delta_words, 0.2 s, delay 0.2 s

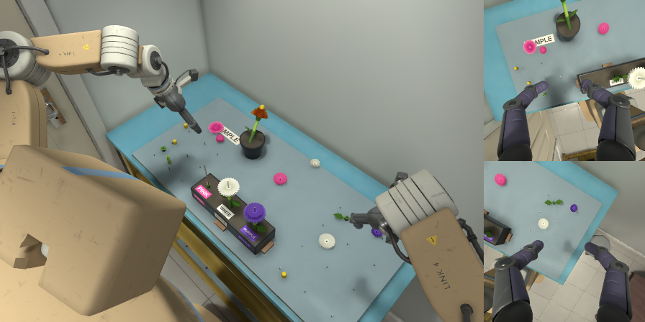R 262 675 353, 11 94 33, 95 1 -32, 67, tips 0 -42 146, 0 42 147. L -163 673 689, 29 94 18, 52 0 -85, 55, tips 0 36 146, 0 -35 147. Base. Camera 917, -3 78 63, 100 4 0

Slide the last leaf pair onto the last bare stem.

R left 7 up 2 away 5 tipaway 0 open 1t500499500i500500500 L left 6 down 2 away 5 tipaway 0 open 1t500500500i500500500 B495579556
